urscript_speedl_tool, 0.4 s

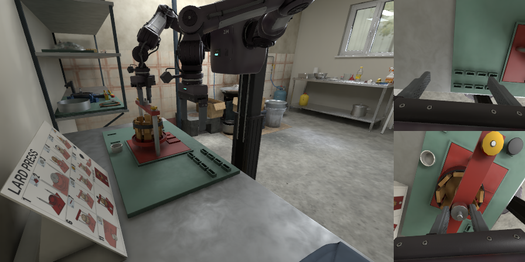R -247 183 864, 0 100 0, 52 0 86, 38. L -15 186 572, 0 100 0, -51 0 86, 110. Base. Camera 451, 0 36 93, 100 0 0

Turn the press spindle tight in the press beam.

speedl(in_tool([0.002, -0.001, 0.001, -0.01, 0.00, -2.24]), a=5) # right
rq_move(168) # right
speedl(in_tool([0.000, 0.000, 0.000, 0.00, 0.00, 0.00]), a=5) # left
rq_move(0) # left
set_base([0.000, 0.000, 0.000])
